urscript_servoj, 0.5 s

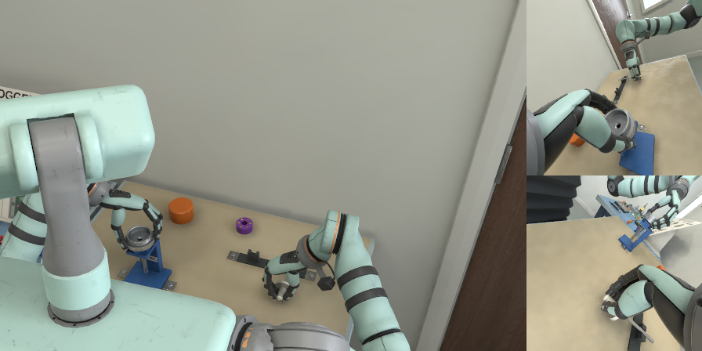R joints 31 31 -19 100 -144 107 98, 437 -139 22, -6 0 -100, 6 100 0, 8, tips 13 28 104, 18 49 105, 3 48 106. L joints 28 22 0 118 106 -125 38, 418 136 123, -22 -24 -94, -63 77 -5, 47, tips 14 -9 105, 19 -68 105, 4 -69 105. Torso joints 240. Base. Camera -299 -282 931, 75 19 -63, 25 -97 1
servoj([0.5488, 0.5433, -0.3391, 1.7422, -2.5113, 1.8589, 1.7127]) # right
rq_move(230) # right
set_thumb([0.013, 0.028, 0.104]) # right
set_index([0.018, 0.049, 0.105]) # right
set_middle([0.003, 0.048, 0.106]) # right
servoj([0.4832, 0.3754, -0.0056, 2.0556, 1.8563, -2.1800, 0.6569]) # left
rq_move(107) # left
set_thumb([0.014, -0.009, 0.105]) # left
set_index([0.019, -0.068, 0.105]) # left
set_middle([0.004, -0.069, 0.105]) # left
set_torso([0.240])
set_base([0.000, 0.000, 0.0000])

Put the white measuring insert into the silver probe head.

servoj([0.5635, 0.5538, -0.3358, 1.7643, -2.5067, 1.8796, 1.7318]) # right
rq_move(255) # right
set_thumb([0.014, 0.038, 0.102]) # right
set_index([0.017, 0.044, 0.103]) # right
set_middle([0.004, 0.042, 0.103]) # right
servoj([0.4813, 0.3747, -0.0036, 2.0548, 1.8558, -2.1799, 0.6540]) # left
rq_move(152) # left
set_thumb([0.014, -0.019, 0.104]) # left
set_index([0.018, -0.062, 0.104]) # left
set_middle([0.004, -0.065, 0.104]) # left
set_base([0.000, 0.000, 0.0002])
